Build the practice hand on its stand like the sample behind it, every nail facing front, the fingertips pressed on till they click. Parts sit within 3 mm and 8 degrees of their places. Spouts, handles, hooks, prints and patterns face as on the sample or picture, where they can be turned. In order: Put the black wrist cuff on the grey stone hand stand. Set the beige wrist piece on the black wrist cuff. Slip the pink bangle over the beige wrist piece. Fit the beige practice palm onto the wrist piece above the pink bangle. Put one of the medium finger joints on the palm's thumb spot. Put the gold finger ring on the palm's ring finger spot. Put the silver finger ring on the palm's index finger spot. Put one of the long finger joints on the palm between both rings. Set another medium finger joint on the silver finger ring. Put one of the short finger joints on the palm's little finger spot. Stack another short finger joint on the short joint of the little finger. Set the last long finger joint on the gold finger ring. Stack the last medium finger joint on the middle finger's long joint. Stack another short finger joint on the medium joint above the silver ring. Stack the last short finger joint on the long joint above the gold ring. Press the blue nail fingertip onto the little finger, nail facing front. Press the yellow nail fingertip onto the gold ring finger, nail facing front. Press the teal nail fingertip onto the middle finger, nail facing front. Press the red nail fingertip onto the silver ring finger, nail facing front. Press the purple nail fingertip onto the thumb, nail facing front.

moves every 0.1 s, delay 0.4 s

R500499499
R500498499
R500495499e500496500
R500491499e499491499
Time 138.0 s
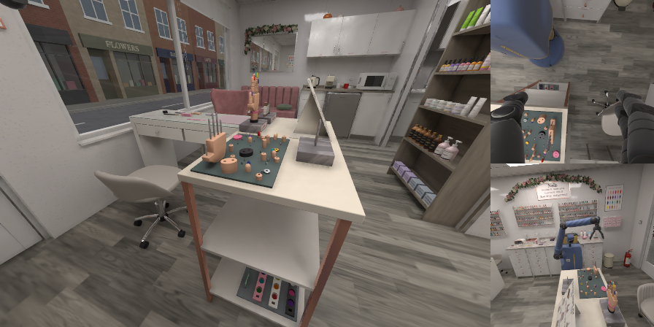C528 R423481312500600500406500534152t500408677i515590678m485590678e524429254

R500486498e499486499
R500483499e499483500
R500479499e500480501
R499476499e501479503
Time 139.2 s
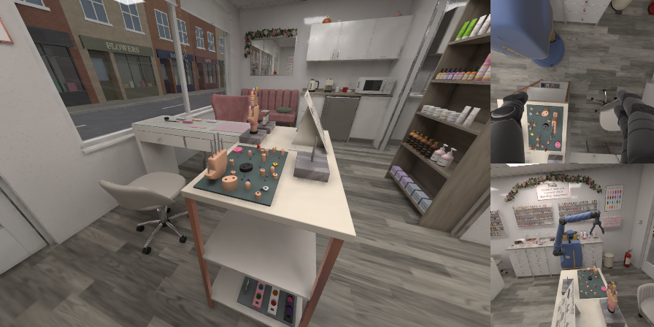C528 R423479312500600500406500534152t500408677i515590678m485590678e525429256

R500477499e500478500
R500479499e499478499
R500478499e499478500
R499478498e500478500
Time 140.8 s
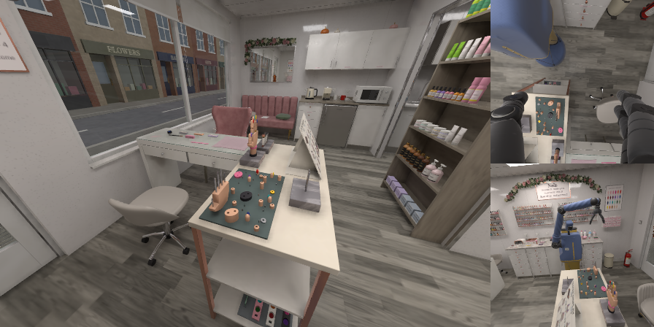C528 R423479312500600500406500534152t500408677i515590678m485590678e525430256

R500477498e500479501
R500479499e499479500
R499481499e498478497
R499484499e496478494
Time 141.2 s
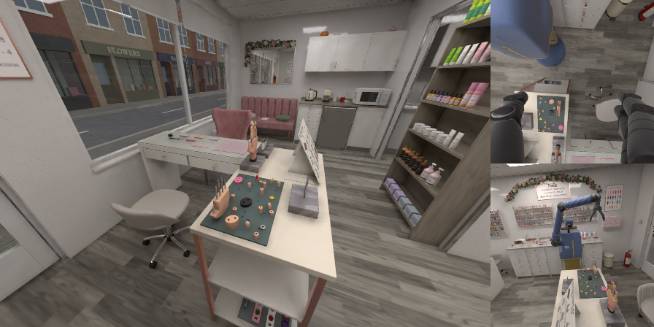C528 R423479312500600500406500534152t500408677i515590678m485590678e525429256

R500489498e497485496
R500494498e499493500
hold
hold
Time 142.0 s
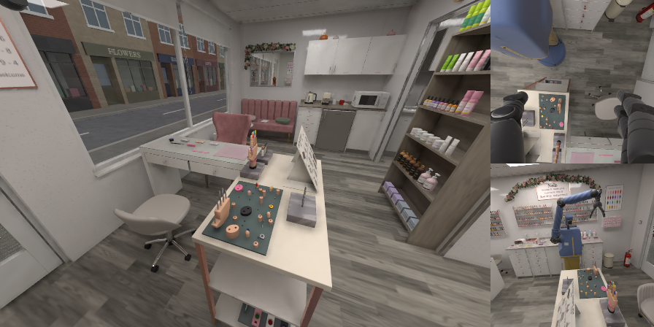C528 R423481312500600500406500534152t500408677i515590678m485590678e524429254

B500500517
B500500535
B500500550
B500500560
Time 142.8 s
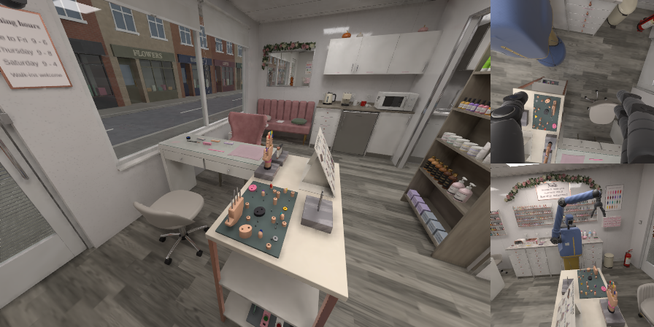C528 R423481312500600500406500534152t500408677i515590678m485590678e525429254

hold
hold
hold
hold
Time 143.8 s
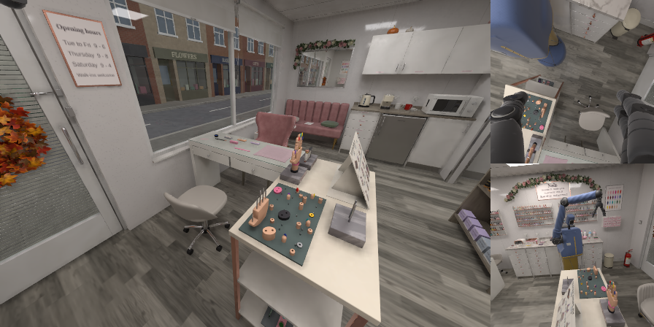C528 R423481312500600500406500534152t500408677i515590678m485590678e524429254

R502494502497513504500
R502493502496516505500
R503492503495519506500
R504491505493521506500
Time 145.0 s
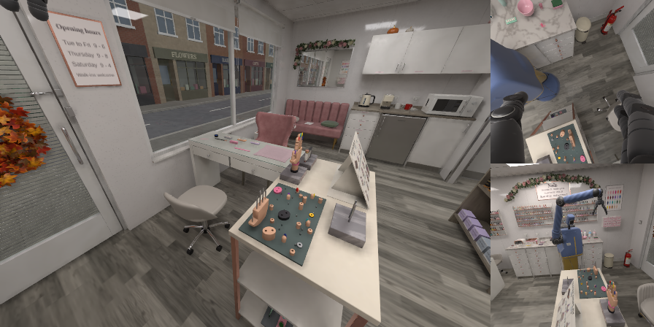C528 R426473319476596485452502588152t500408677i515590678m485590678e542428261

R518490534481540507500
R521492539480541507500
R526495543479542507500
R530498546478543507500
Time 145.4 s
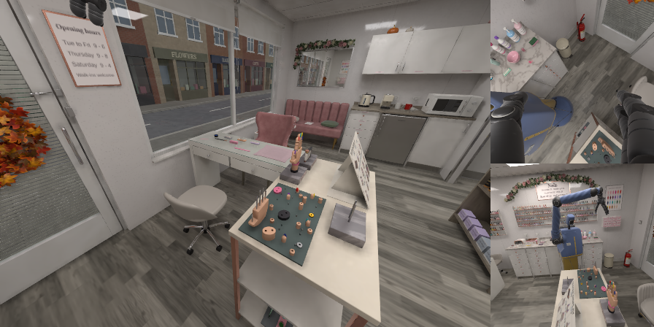C528 R431468330459589482502520598152t500408677i515590678m485590678e556429266

R534501549476544507500
R538505551475543507500
R543510552475543506500e545517510
R548515553474544506500
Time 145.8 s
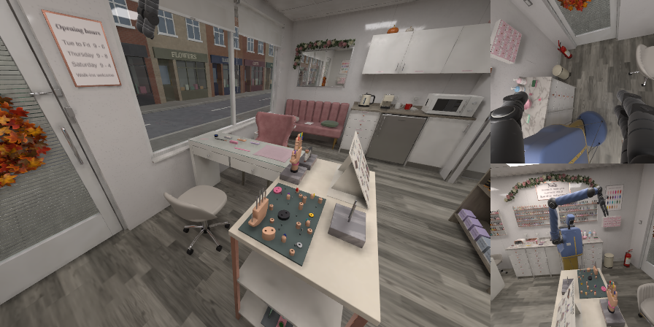C528 R440466347441579487551550570152t500408677i515590678m485590678e573433271

R553520552473544506500
R556524550474543506500
R559529549474542506500
R564535548475542506500e539522506
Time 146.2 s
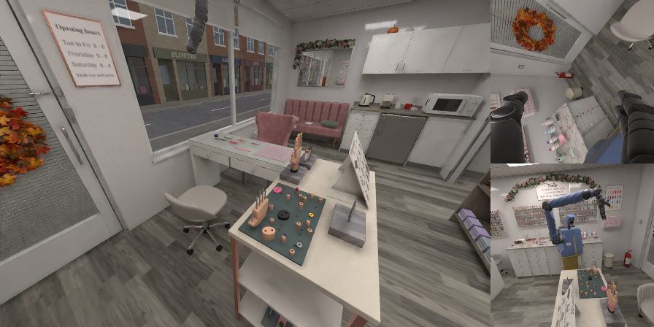C528 R460469372428570502569572497152t500408677i515590678m485590678e596441277

R568541547475543505500e537523506
R570545543477542504500
R572549539478541504500
R573551534479540503500
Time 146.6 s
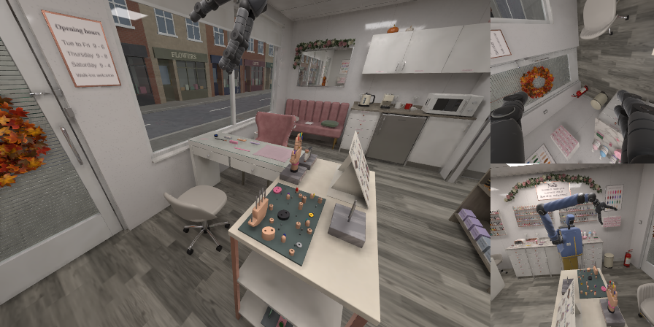C528 R481479391428567518546566440152t500408677i515590678m485590678e608447279

R575552529480539503500e525519503
R573552523482538502500e524519503
R571551516484536501500e522519502
R568549510485534500500
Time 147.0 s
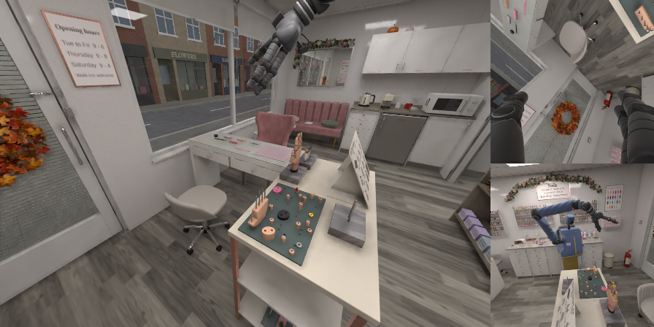C528 R512499409438570535494540409152t500408677i515590678m485590678e623456280

R565546505487531500500
R560543501488529500500
R556540498490527499500
R550535495491524499500e513514502
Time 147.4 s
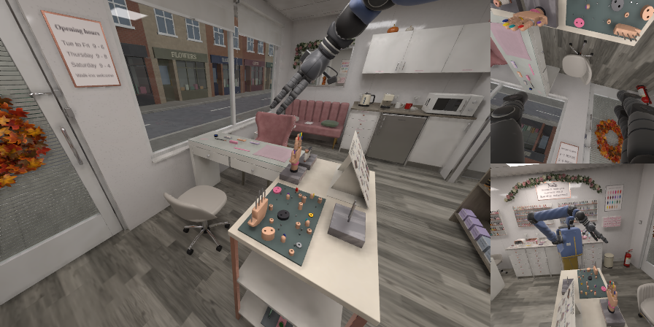C528 R543521418456578544445516418152t500408677i515590678m485590678e634465281

R543530493492521499500e512514503
R539527493493519498500e510512503
R532523493494515498500
R526518493495512498500
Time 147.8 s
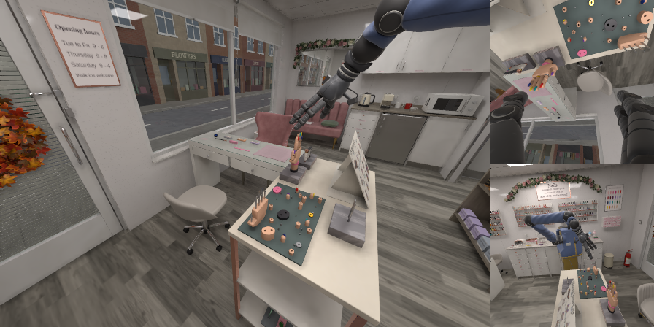C528 R569540419473585546417503445152t500408677i515590678m485590678e641471280

R519513494497510498500
R513508495498507499500
R507505496498504499500
R503501498499502499500
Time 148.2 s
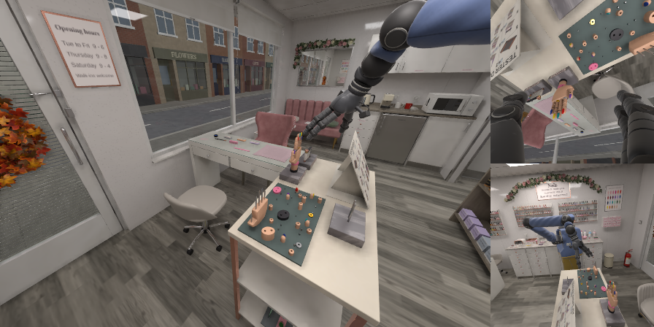C528 R585551416485589542406499467152t500408677i515590678m485590678e646476280

R499499500
hold
hold
hold
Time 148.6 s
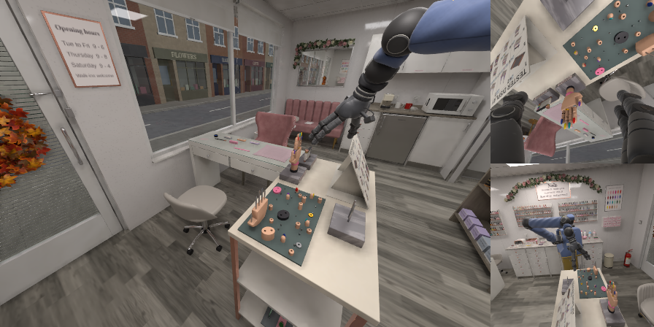C528 R591555414490591541403500476152t500408677i515590678m485590678e648477279

hold
R498498499
R496497499
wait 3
R492507496t500503500i500497500m500497500
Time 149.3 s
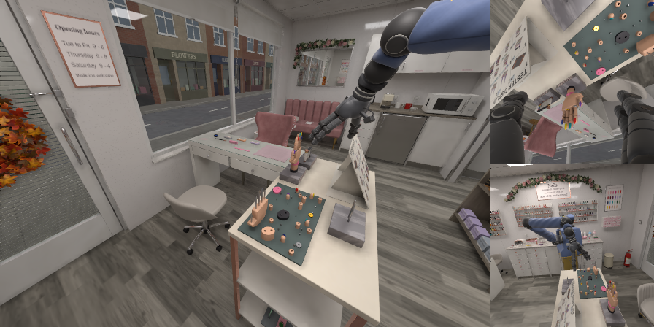C528 R591555415490591541403500476152t500408677i515590678m485590678e647477280

R485517492499499500500t500512500i500489500m500489500
R479526489497498499500i500489500m500489500
R477529489495497497500t500510499i500489499m500489499
R474532488494496497500t500508499i500490499m500490499
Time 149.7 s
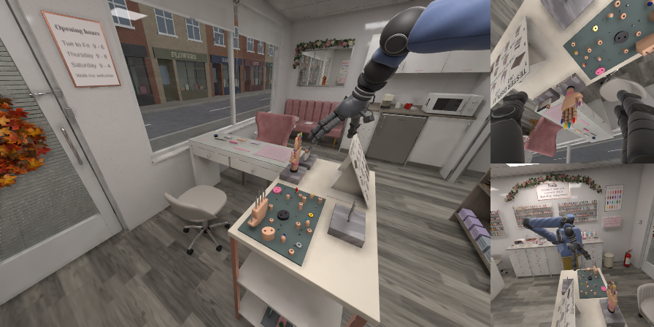C528 R591555414490591541403500476152t500408677i515590678m485590678e647477280

R474532488494496497500t500507500i500489500m500489500e488505519
R475531488494496497500t500506500i500488500m500488500e487504519
R475532488493496497500t500506500i500488500m500488500e486505521
R475532488493496497500t500507500i500488500m500488500
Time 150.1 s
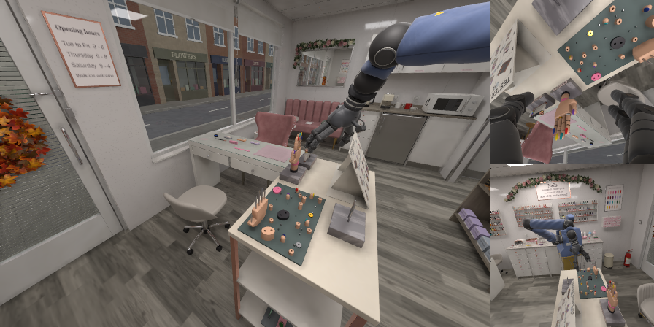C528 R582567410491593536404501473131t500422677i515576678m485576678e645480286

R475533488493496497500t500508500i500488500m500488500
R475532488493496498500t500508500i500488500m500488500
R476532488493496498500t500509500i500488500m500488500
R476531488494496498500t500509500i500490500m500490500e483509523
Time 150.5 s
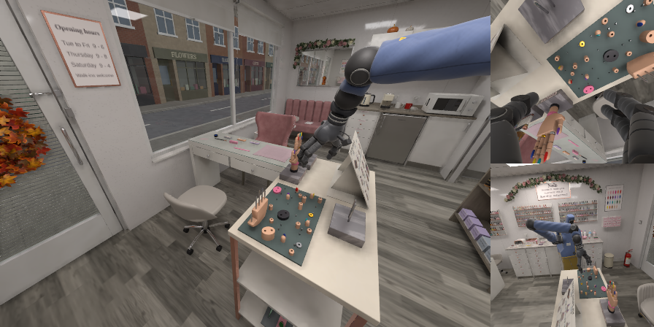C528 R574578406493596529405502468111t500429677i515563678m485563678e641480291

R475531488494496497500t500510500i500495500m500495500
R474532488493496498500t500509500i500496500m500496500
R475532488493496498500t500511500i500498500m500498500
R476533488493496498500t500503500i500495500m500495500
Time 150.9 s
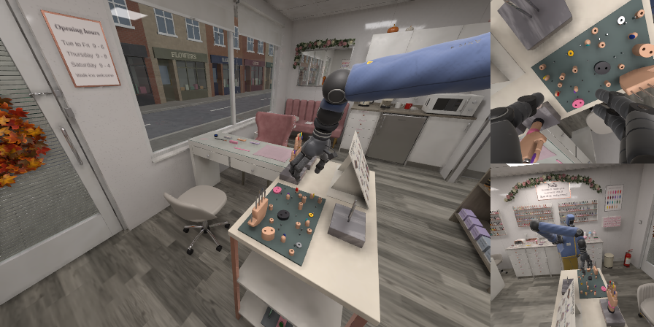C528 R563594400495598517408502462084t500440677i515547678m485547678e633484303

R475532488493496498500t500515498i500487498m500487498e478514524
R477530489494497498500t500503500i500498500m500498500e480514522
R479527490496498499500t500502500i500504500m500504500e485515519
R485522492i500507501m500507501
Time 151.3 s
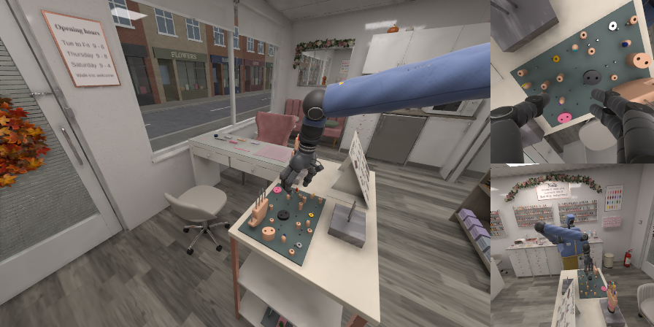C528 R555607396497600509410502457069t500451677i515543678m485543678e627488310

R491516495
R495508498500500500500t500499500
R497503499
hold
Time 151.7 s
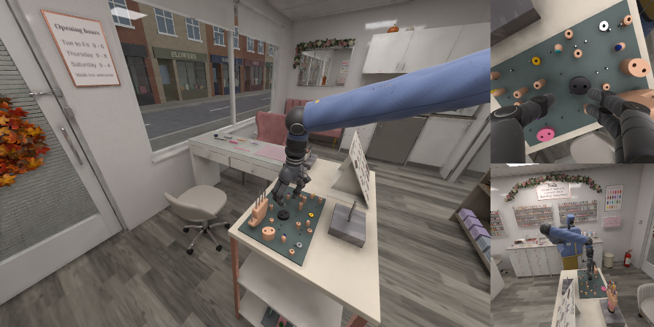C528 R545620391500600500412500453057t500458676i515538678m485538678e619493319

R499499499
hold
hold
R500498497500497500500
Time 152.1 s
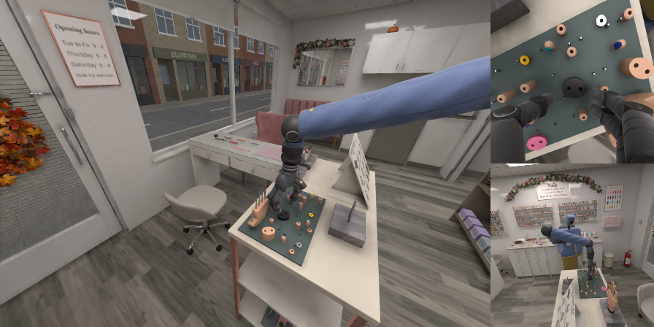C528 R543625390500600500412500453062t500457676i515541678m485541678e618496321

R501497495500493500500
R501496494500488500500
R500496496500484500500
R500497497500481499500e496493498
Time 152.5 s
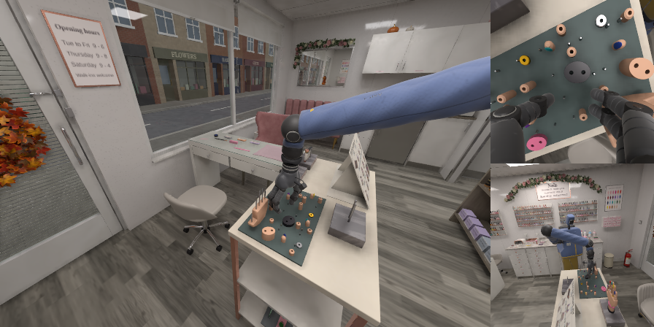C528 R543625390500600500412500452062t500457676i515541678m485541678e618496321

R500497497501480499500
R500497496501480500500
R501498496500482500500
R501500495500488500500
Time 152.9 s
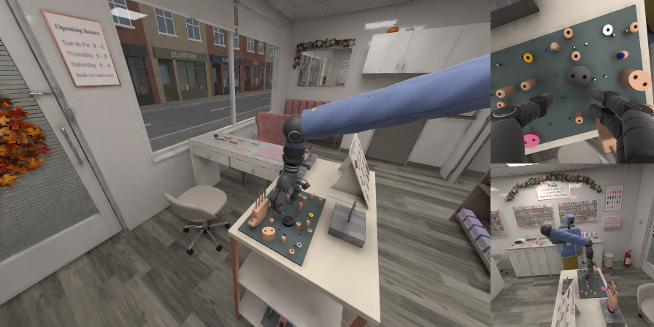C528 R544624388500600500420499440062t500457676i515541678m485541678e619495320

R501502495e500499499
R500502496
R499501498
hold
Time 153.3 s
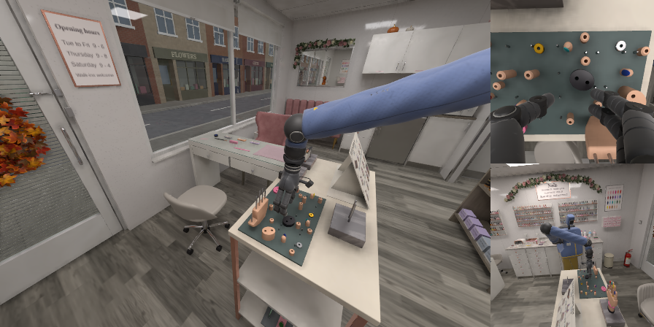C528 R545623387500600500440500420062t500457676i515541678m485541678e618491318

hold
hold
R500498496500501500500
R501497493500503500500
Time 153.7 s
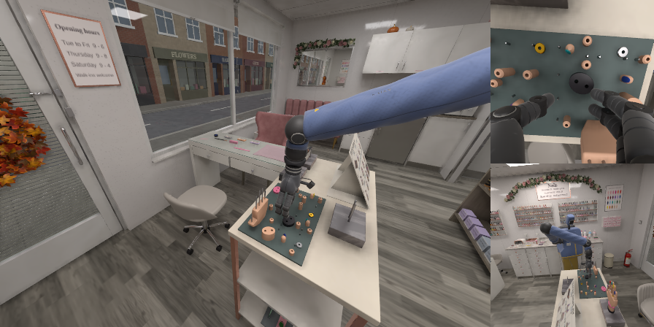C528 R545624386500600501444500417062t500457676i515541678m485541678e618490318

R501496493500509500500
R500497495500515500500
R500498497499518500500
R500498497499518500500
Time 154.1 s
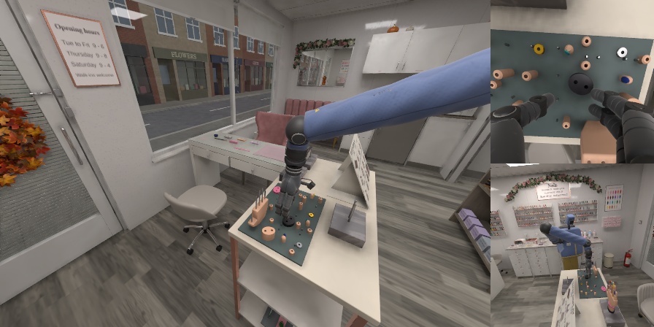C528 R546624385500600500443500418062t500457676i515541678m485541678e619491317

R500498497500518500500
R500498496500518499500e503504501
R500498496500517499500e502503501
R499498496500515500500e504505500
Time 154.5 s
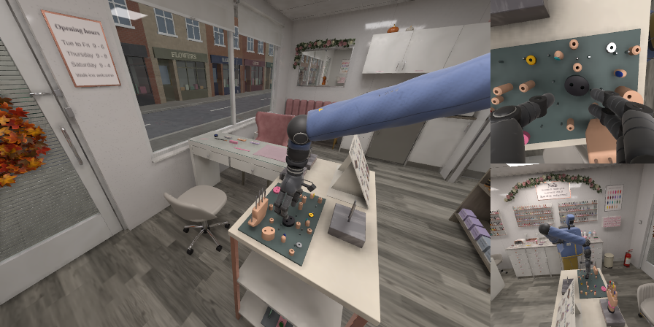C528 R546624383500600500427500432062t500457676i515541678m485541678e622492317

R500501494499510500500
R501502494
R500502496500500500500
R499501498
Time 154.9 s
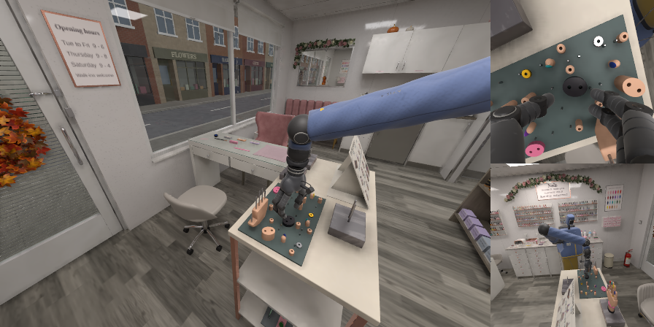C528 R547623382500600500411500455062t500457676i515541678m485541678e624494316

hold
hold
hold
R500511499500501500500
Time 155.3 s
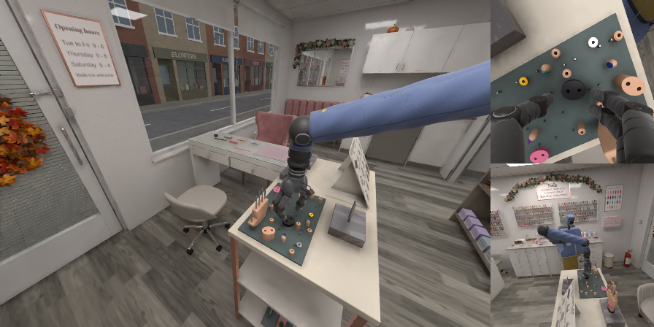C528 R547624380500600500410500457062t500457676i515541678m485541678e625494316

R501522498500502500500
R500525498
R499520499
R498510499
hold
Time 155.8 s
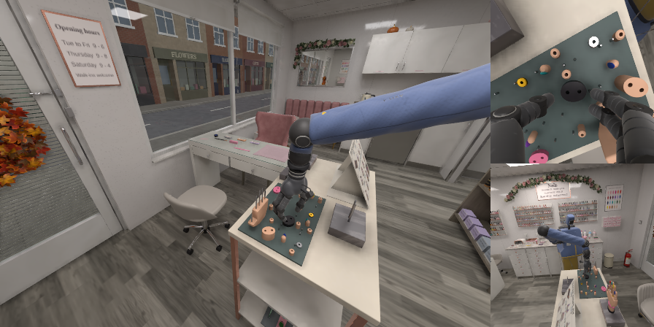C528 R547627380500600500409500458062t500457676i515541678m485541678e625496317

hold
hold
hold
hold
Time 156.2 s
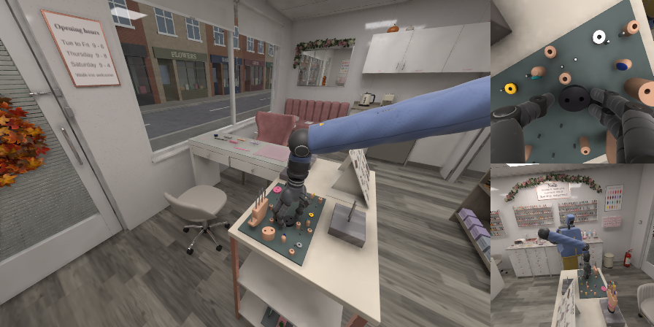C528 R547635379500600499409500459062t500457676i515541678m485541678e626502319

R499499500
R500499500e497498501
Re498499501
hold
R499500499
hold
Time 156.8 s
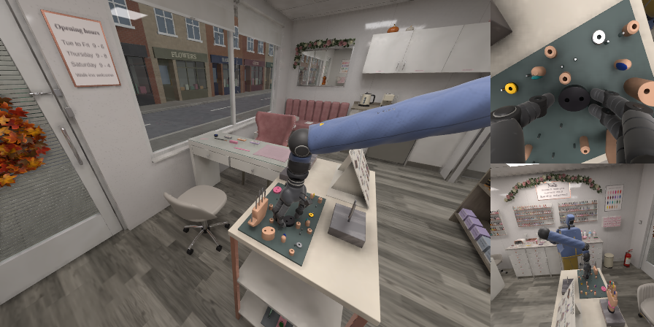C528 R547635380500600500409500459062t500457676i515541678m485541678e626501319

R499500499
R499502499
R499504499
R499499499
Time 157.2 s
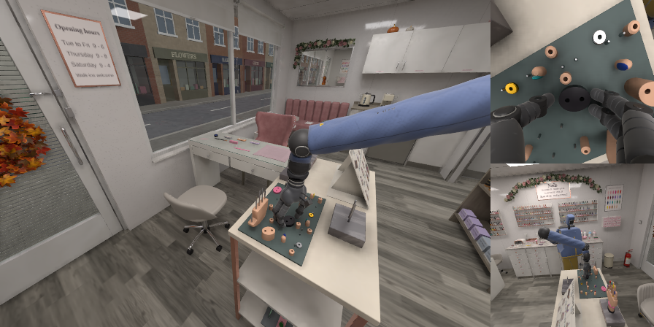C528 R548635380500600500409500459062t500457676i515542678m485541678e626501319

R499499500
hold
hold
hold
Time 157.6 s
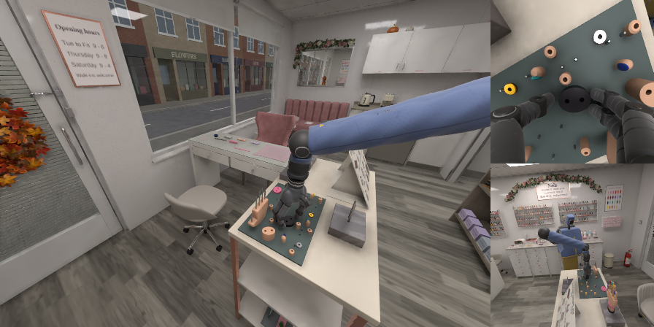C528 R548636380499600500409499459062t500457676i515541678m485541678e626502320

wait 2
R498498499501500499500m500501500
Rt500504500i500496500m500496500
Rt500505500i500495500m500495500
Ri500495500m500495500
Rt500505500i500495500m500495500
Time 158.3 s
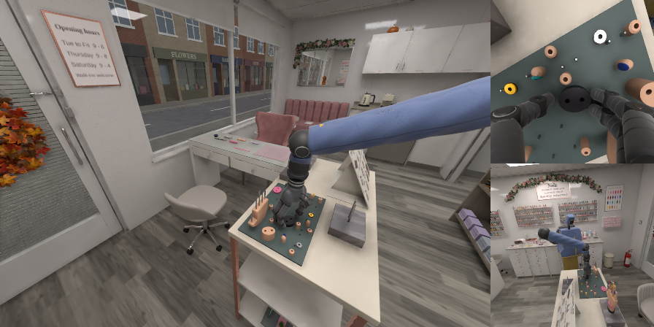C528 R548635380500600500409499459062t500457676i515542678m485542678e626502320

Rt500505500i500495500m500495500
Rt500499500i500500499m500495500
Rm500495500
Rt500501500i500499500m500499500
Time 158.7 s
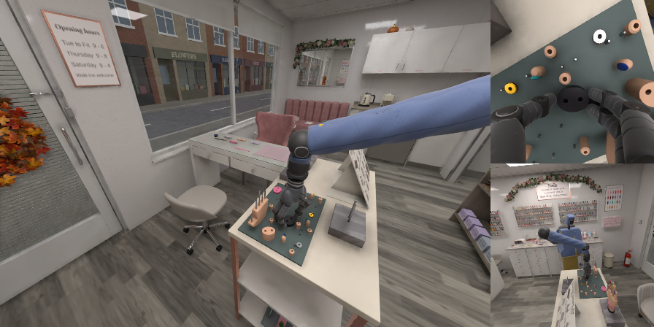C528 R547635380500600500409500459054t500461676i515537678m485537678e626501320

Rt500506499i500497500m500499499
Rt500509499i500494500m500498499
Rt500510498i500493499m500495499
Rt500508498
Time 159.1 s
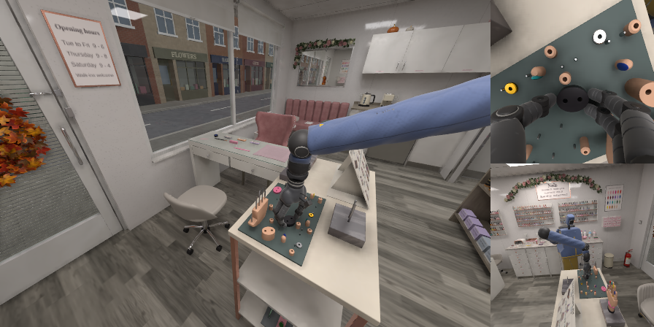C528 R547635380500600500409500459051t500462677i515537678m485533678e625501320

Rt500508498i500492499m500494499
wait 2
R499488500
R500475500
R506462499
R514456498500499500500e508475479
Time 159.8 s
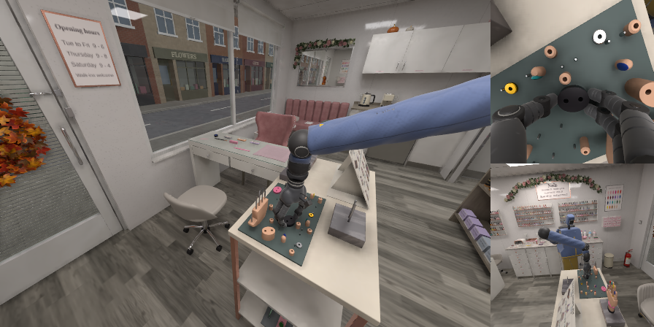C528 R547635380500600500409500459048t500464676i515537678m485533678e626501320

R526458498499495500500
R537465498499491500500
R545473498500490500500
R548478497500490500500e523488470
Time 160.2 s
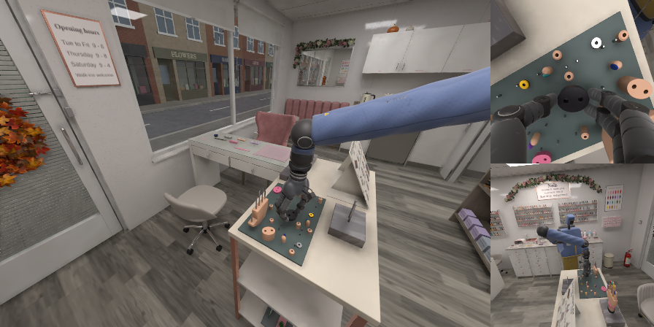C528 R549624380500600501409500459048t500464676i515537678m485533678e627497316

R549480497500489499500
R548480497500489499500
R548480497500490499500
R548481497500490499500e516492475
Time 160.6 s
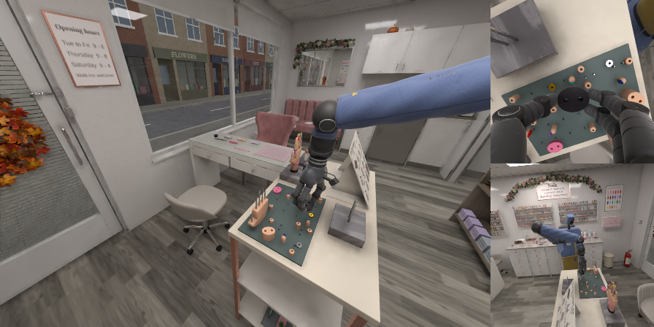C528 R566611379499600500414500448048t500464676i515537678m485533678e635488304

R548482497499490499500e513492476
R545483497500490499500e512494478
R538488497500492499500e511498483
R531493498500495499500e509499488
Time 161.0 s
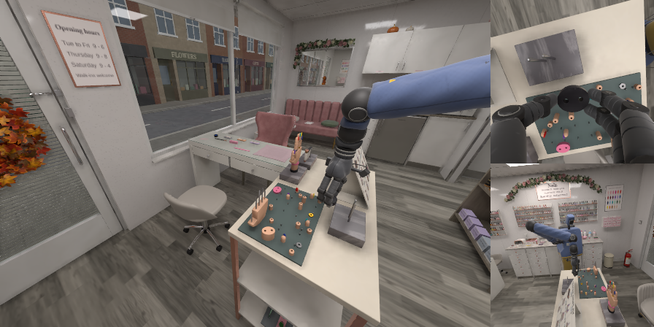C528 R586603378499600500423500436048t500464676i515537678m485533678e644484291

R518501499
R508506499
R501506499
R499503499
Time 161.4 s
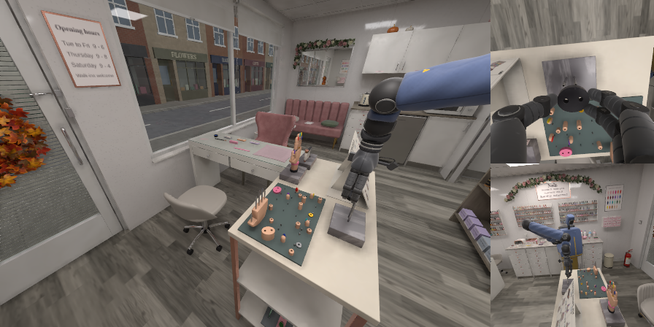C528 R606598377499600500433500426048t500464676i515537678m485533678e650481280

R499501499
hold
R498500500
R498499500
